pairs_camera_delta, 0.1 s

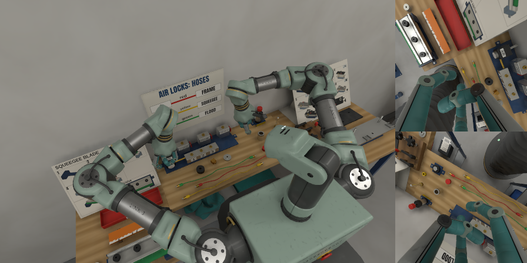R 234 -18 953, 36 57 74, -86 51 3, 28, tips 0 28 102, 17 9 147, -17 9 147. L -141 128 855, -13 73 68, -45 -65 61, 29, tips 0 -29 103, 17 -9 147, -17 -9 147. Base. Camera 986, -11 -69 -72

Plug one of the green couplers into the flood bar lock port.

R: position x=+11 y=+30 z=+42 rotation rx=+1.4 ry=+2.1 rz=-1.6 grip=-1 thumb thumb_x=+0 thumb_y=+0 thumb_z=-1 index index_x=+0 index_y=+0 index_z=+0 middle middle_x=+0 middle_y=+0 middle_z=+0 | L: position x=+14 y=+19 z=+44 rotation rx=+2.3 ry=-15.0 rz=-9.6 grip=-1 thumb thumb_x=+0 thumb_y=+0 thumb_z=+0 index index_x=+0 index_y=+0 index_z=+0 middle middle_x=+0 middle_y=+0 middle_z=+0 | base forward=+0 left=+0 turn_left=+0.0
